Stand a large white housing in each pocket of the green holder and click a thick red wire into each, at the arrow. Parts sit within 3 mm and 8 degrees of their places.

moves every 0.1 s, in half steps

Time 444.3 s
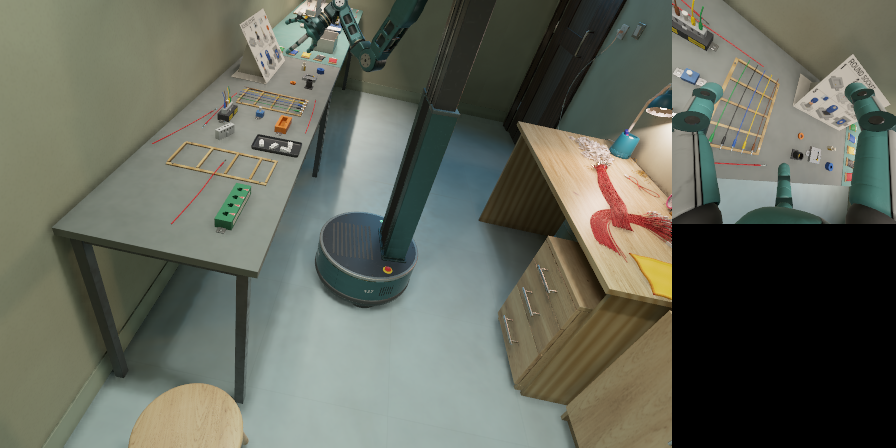C538 R477626717435567536525474593148t500416653i573542653m427542653e558618673

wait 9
R500502496498500500500
R502510476490500497500t500506500i495497500m505497500
R503520450478500493500t500512500i490494500m510494500
R505530424467500490500t500511500i490494500m510494500
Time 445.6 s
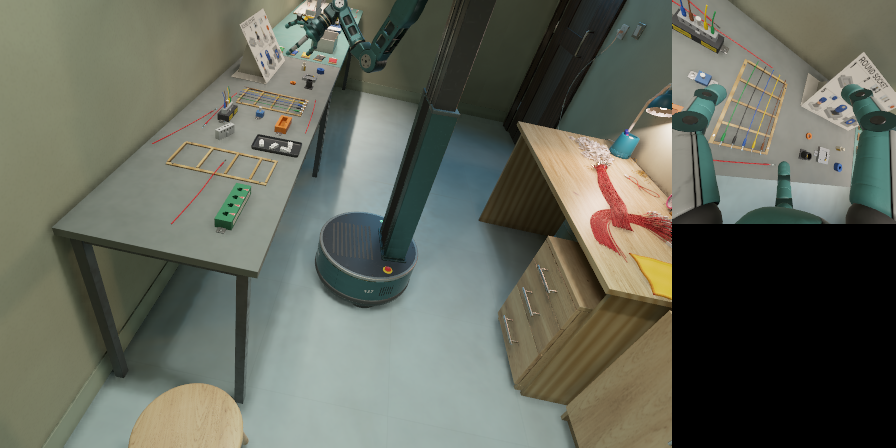C538 R478628712436571531525481595139t500422653i567539653m433539653e559619671

R504540406459502487500t500509500i491495500m509495500
R505544396455502487500t500506500i491495500m509495500
R507544396453500487500t500505500i491495500m509495500
R507544398453500487500t500505500i491495500m509495500
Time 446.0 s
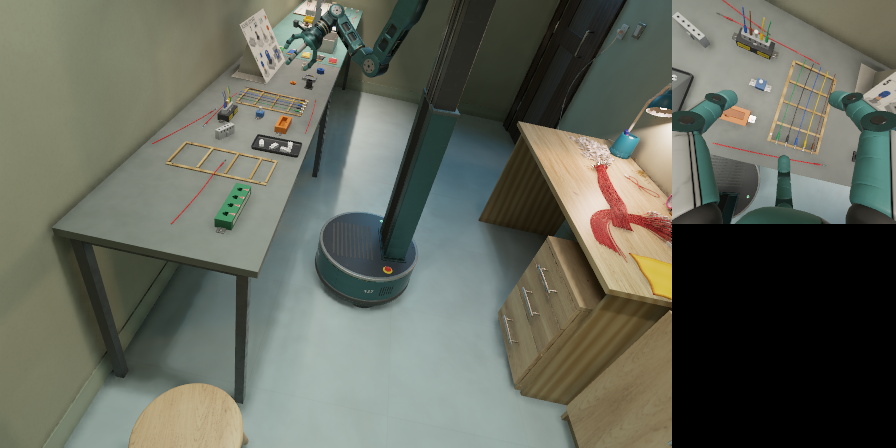C538 R479638689444583506526510596114t500433653i556532653m444532653e562621666

R507546398453500487500t500507500i491495500m509495500
R507546398453500487500t500508500i491495500m509495500
R507546398453500487500t500508500i490494500m510494500
R505544398455500487500t500508500i490494500m510494500
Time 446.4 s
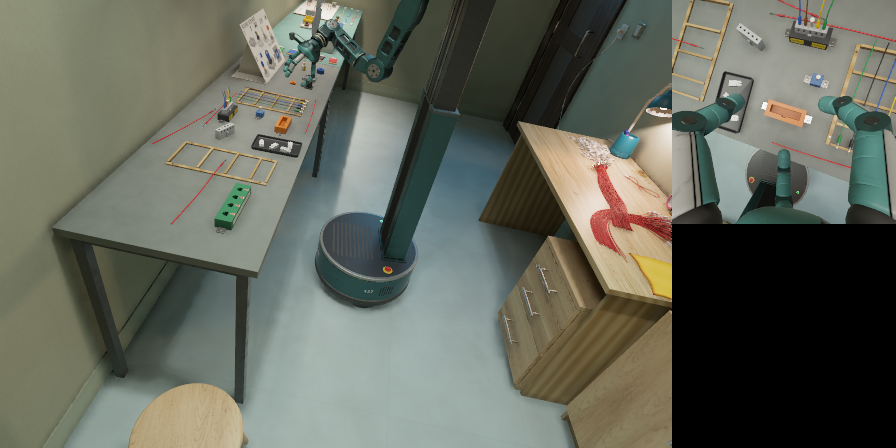C538 R481648666453585476529540587091t500442653i545526653m455526653e566623660

R505546398455502487500t500508500i490494500m510494500
R507546398453502487500t500508500i489494500m511494500
R506544402455500489500t500509500i489494500m511494500
R505536420465500490500t500512500i489494500m511494500
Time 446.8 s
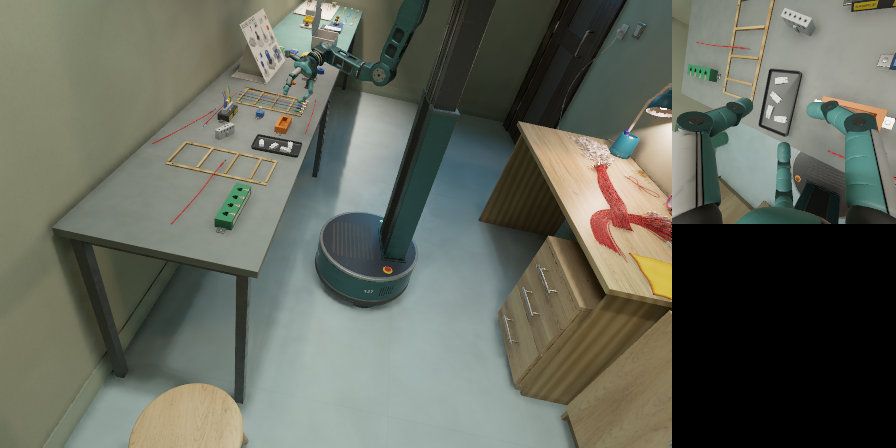C538 R482657643461576449534564569065t500452653i532519653m468519653e569624655

R504526444474500492500t500512500i489493500m511493500
R502514470486500497500t500513499i490494499m510494499
Rt500513499i494497499m506497499
Rt500513500i497498500m503498500
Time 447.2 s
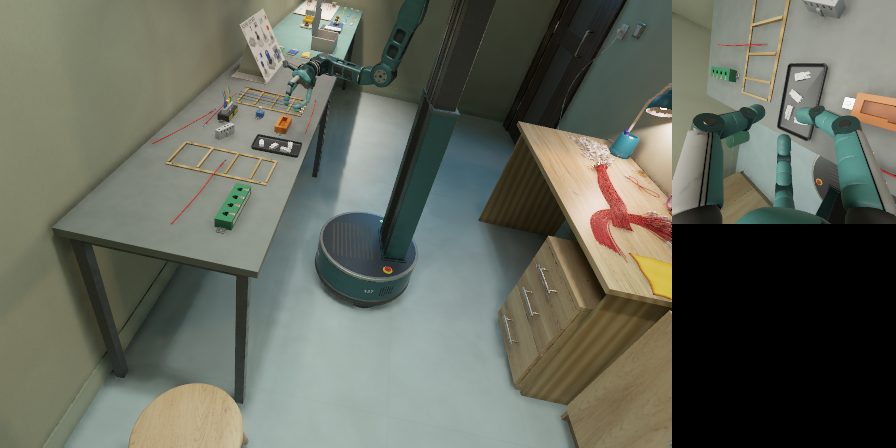C538 R482661635463571440537571561037t500468652i521512652m479512652e570624654

Rt500502499i495497498m505497498
Rt500511495i482490491m518490491
R500502500t500504500i500500501m500500501
R500512500t500508498i494496497m506496497e500510500
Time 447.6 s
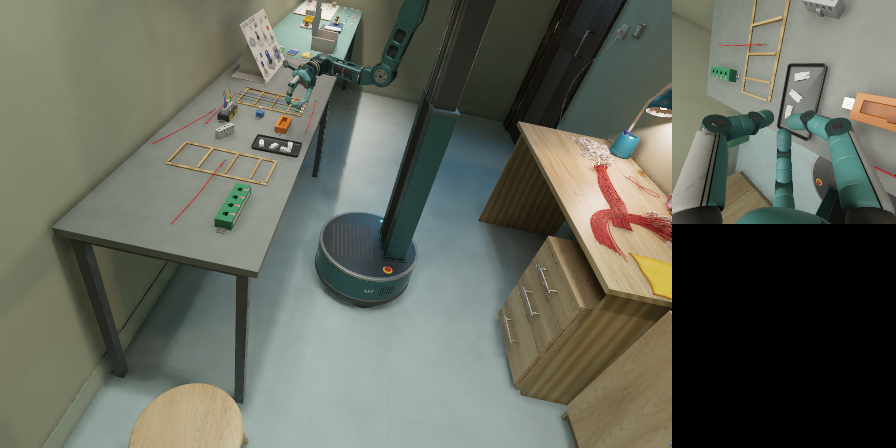C538 R482661635463571440537571561015t500478650i511506648m489506648e570624654

R500526500t500495503i509505504m491505504e500528500
R500540500t500499501i503502501m497502501e500540500
R500546500t500498502i507504503m493504503e500542500
R500546500e500542500
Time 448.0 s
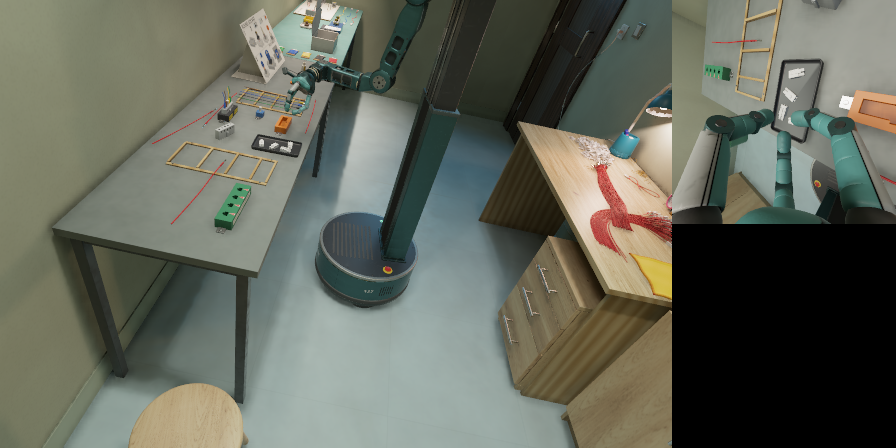C538 R483669635463571440537571561024t500477652i517510651m483510651e570632654

R500536500e500542500
R500518500e500528500
R500504500
hold
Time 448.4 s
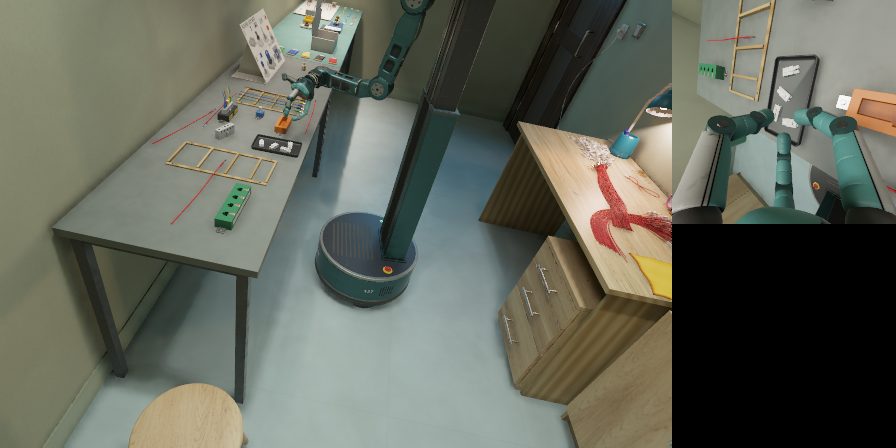C538 R482674635463571440537571561028t500478652i519511652m481511652e570638654

hold
hold
R493514488
R486528473
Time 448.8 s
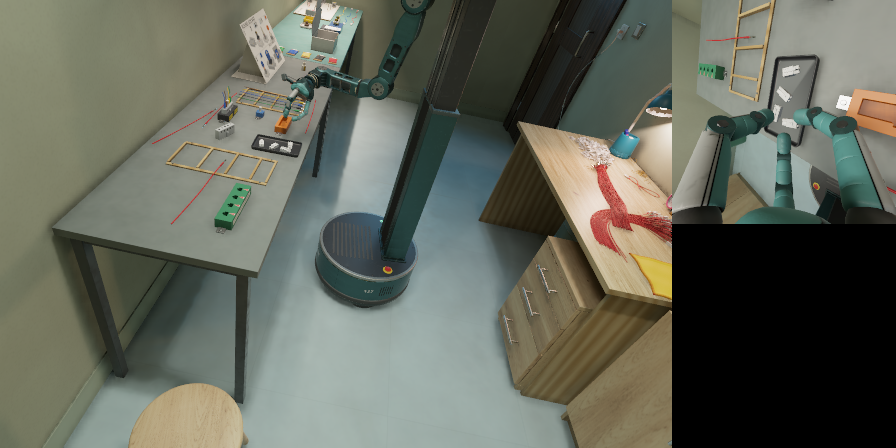C538 R482675634463571440537571561028t500478652i519511652m481511652e570637654

R480540461498498500500
R477548452
R479542459
R486530469
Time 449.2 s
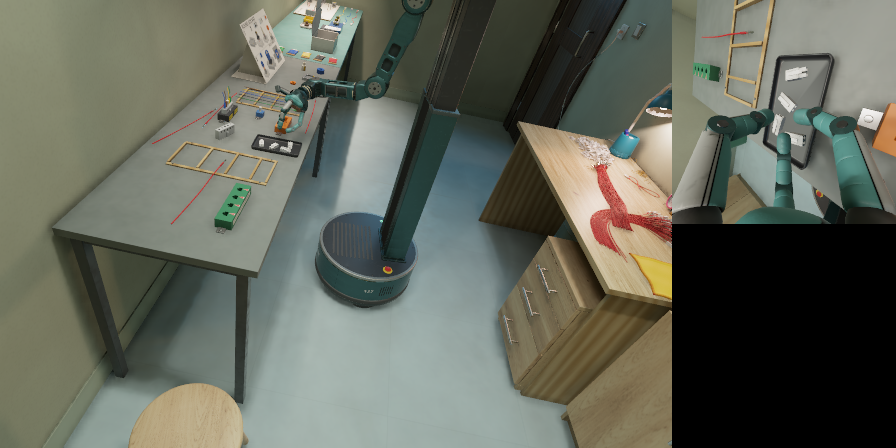C538 R478683626464570439536571560028t500478652i519511652m481511652e565637653

R493516484
hold
hold
hold
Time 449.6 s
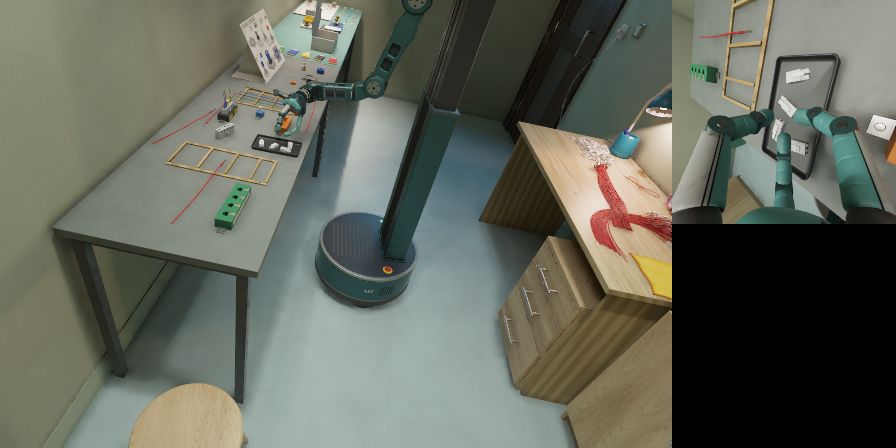C538 R476686623464570439536571560028t500478652i519511652m481511652e564636653

R496506494
R491514483
R488520475
R486524473
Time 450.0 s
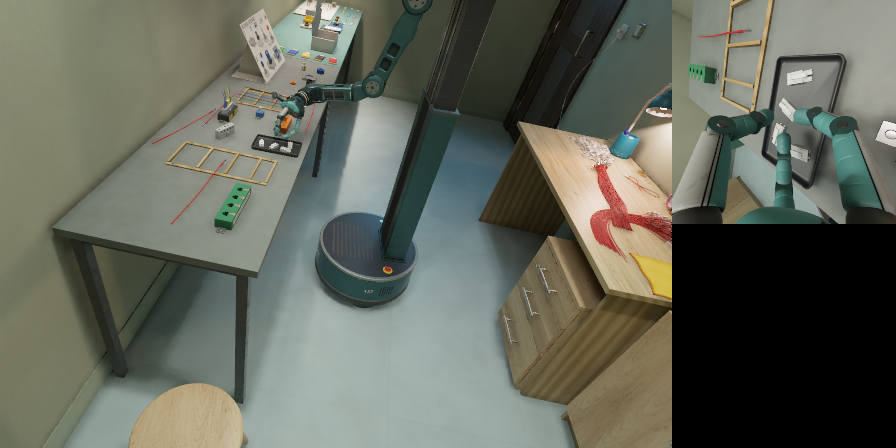C538 R475688621464570439536571560028t500478652i519511652m481511652e562636653

R487526479
R493524486
R495518492
R498516496
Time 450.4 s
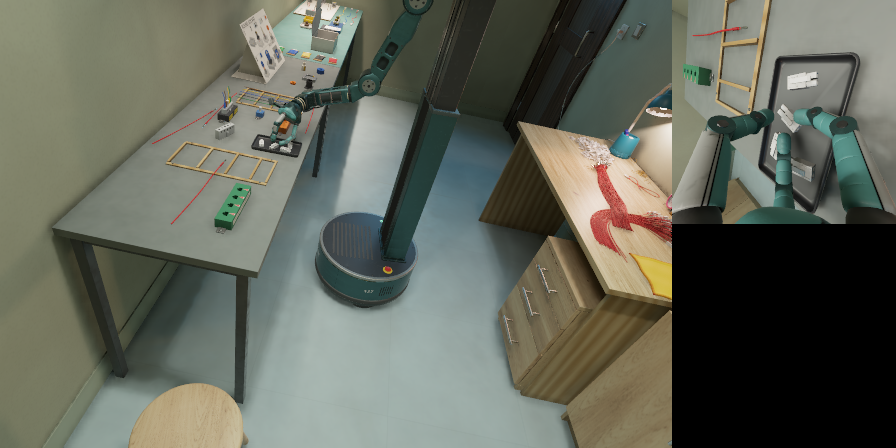C538 R473693616464570439536571560028t500478652i519511652m481511652e558635653

R498514498
R498512498
hold
R500504500
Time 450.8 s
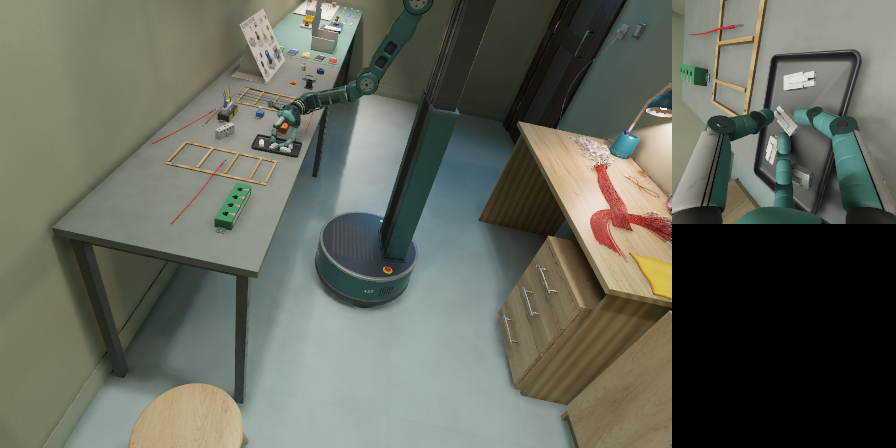C538 R472696616464570439536571560028t500478652i519511652m481511652e556634653

hold
Rt500505500i496498500m504498500
hold
R500502500t500505500i496498500m504498500
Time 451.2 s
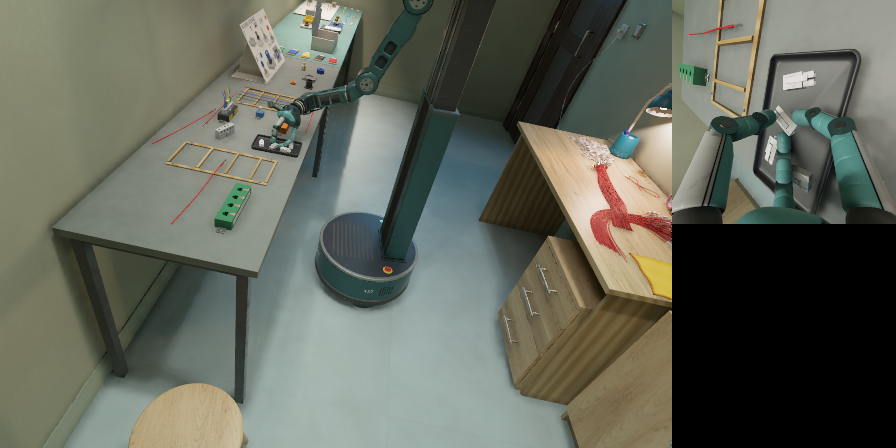C538 R473696616464570439536571560024t500480653i518510652m482510653e555634653

Rt500505500i496497500m504497500
Rt500505500i500500499m500500499
Rt500505500i500500499m500500499
Rt500505500
